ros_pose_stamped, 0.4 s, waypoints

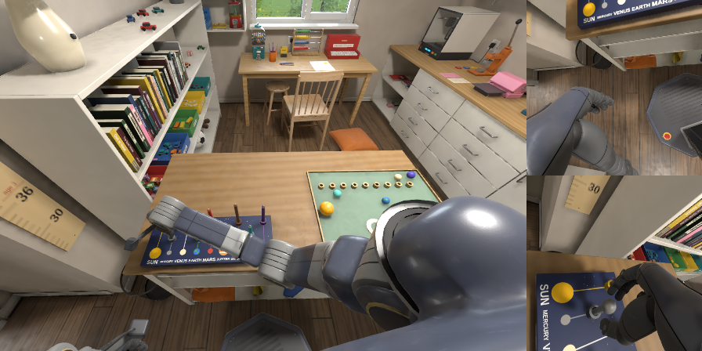R 532 125 98, 1 0 -100, 89 45 1, 36, tips 15 22 124, 24 73 125, 6 72 125, -10 40 64, -22 40 57. L 187 215 135, -52 -9 -85, -84 -14 53, 96, tips 15 12 123, 21 -106 124, 4 -106 125, -13 -107 122, -28 -104 102. Base. Head -26 48. Camera 103 -34 729, 60 -30 -74, -45 -90 0
right_pose: {position: {x: 0.5322, y: 0.1248, z: 0.0983}, orientation: {x: 0.526, y: 0.851, z: 0.002, w: 0.002}}
right_gripper: {position: 0.0357}
right_thumb: {thumb_x: 0.0147, thumb_y: 0.0215, thumb_z: 0.1240}
right_index: {index_x: 0.0238, index_y: 0.0725, index_z: 0.1250}
right_middle: {middle_x: 0.0062, middle_y: 0.0720, middle_z: 0.1250}
right_ring: {ring_x: -0.0099, ring_y: 0.0404, ring_z: 0.0640}
right_little: {little_x: -0.0217, little_y: 0.0398, little_z: 0.0570}
left_pose: {position: {x: 0.1872, y: 0.2145, z: 0.1354}, orientation: {x: 0.735, y: -0.619, z: -0.176, w: 0.212}}
left_gripper: {position: 0.0960}
left_thumb: {thumb_x: 0.0150, thumb_y: 0.0120, thumb_z: 0.1231}
left_index: {index_x: 0.0211, index_y: -0.1057, index_z: 0.1242}
left_middle: {middle_x: 0.0040, middle_y: -0.1062, middle_z: 0.1253}
left_ring: {ring_x: -0.0125, ring_y: -0.1069, ring_z: 0.1215}
left_little: {little_x: -0.0281, little_y: -0.1044, little_z: 0.1022}
base: {forward: 0.0000, left: 0.0000, turn_left: 0.000}
head: {pan: -0.461, tilt: 0.837}

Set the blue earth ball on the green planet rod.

right_pose: {position: {x: 0.5275, y: 0.1064, z: 0.1783}, orientation: {x: 0.547, y: 0.837, z: 0.001, w: 0.002}}
right_gripper: {position: 0.0363}
right_thumb: {thumb_x: 0.0148, thumb_y: 0.0216, thumb_z: 0.1241}
right_index: {index_x: 0.0236, index_y: 0.0728, index_z: 0.1248}
right_middle: {middle_x: 0.0062, middle_y: 0.0721, middle_z: 0.1250}
right_ring: {ring_x: -0.0099, ring_y: 0.0404, ring_z: 0.0660}
right_little: {little_x: -0.0217, little_y: 0.0398, little_z: 0.0590}
left_pose: {position: {x: 0.1870, y: 0.2144, z: 0.1355}, orientation: {x: 0.735, y: -0.619, z: -0.176, w: 0.212}}
base: {forward: -0.0001, left: -0.0002, turn_left: 0.000}
head: {pan: -0.460, tilt: 0.837}
